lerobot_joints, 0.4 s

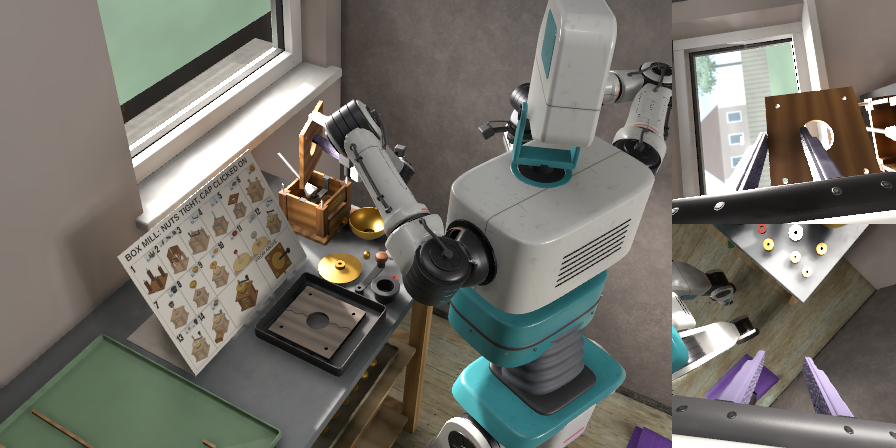R joints 97 65 -91 139 -84 91 20, 300 -228 167, 0 0 -100, 82 -58 0, 62. L joints 111 -6 -143 91 -155 84 52, 677 53 266, 99 15 0, 0 -1 -100, 52. Torso joints 375. Base. Camera -544 858 1215, 62 -44 -65, -58 -82 0
{"right_j1.pos": 96.9, "right_j2.pos": 64.6, "right_j3.pos": -90.8, "right_j4.pos": 139.0, "right_j5.pos": -83.9, "right_j6.pos": 91.2, "right_j7.pos": 19.6, "right_grip.pos": 48, "left_j1.pos": 111.0, "left_j2.pos": -6.4, "left_j3.pos": -143.0, "left_j4.pos": 91.3, "left_j5.pos": -155.2, "left_j6.pos": 83.6, "left_j7.pos": 52.0, "left_grip.pos": 40, "t1.pos": 374.7, "forward.pos": 0.0, "left.pos": 0.0, "turn_left.pos": 0.0}

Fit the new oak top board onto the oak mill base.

{"right_j1.pos": 96.9, "right_j2.pos": 64.6, "right_j3.pos": -90.8, "right_j4.pos": 139.1, "right_j5.pos": -83.9, "right_j6.pos": 91.2, "right_j7.pos": 19.7, "right_grip.pos": 48, "left_j1.pos": 112.2, "left_j2.pos": -5.4, "left_j3.pos": -141.8, "left_j4.pos": 92.7, "left_j5.pos": -154.6, "left_j6.pos": 83.7, "left_j7.pos": 52.3, "left_grip.pos": 33, "t1.pos": 374.8, "forward.pos": 0.0, "left.pos": 0.0, "turn_left.pos": 0.0}
